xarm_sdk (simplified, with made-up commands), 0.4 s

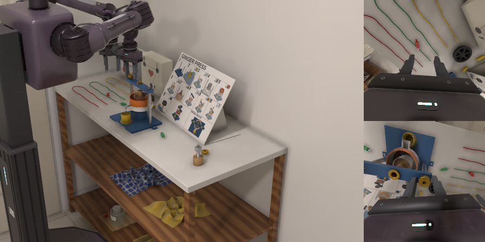R 494 71 195, 0 0 -100, -20 98 0, 39. L 548 309 150, 0 0 -100, 64 -77 0, 48. Base. Camera -760 -1754 1040, 58 68 -44, 76 -65 0
right.set_servo_cartesian([494.1, 71.3, 195.0, 179.9, 0.2, -168.5])
right.set_gripper_position(298)
left.set_servo_cartesian([547.8, 309.4, 150.4, -179.9, 0.2, 39.4])
left.set_gripper_position(374)
base.move(0.0, 0.0, 0.0)

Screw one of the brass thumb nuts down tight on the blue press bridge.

right.set_servo_cartesian([492.5, 71.1, 196.4, 179.9, 0.1, -139.4])
left.set_servo_cartesian([547.2, 309.3, 150.9, -180.0, 0.2, 39.4])
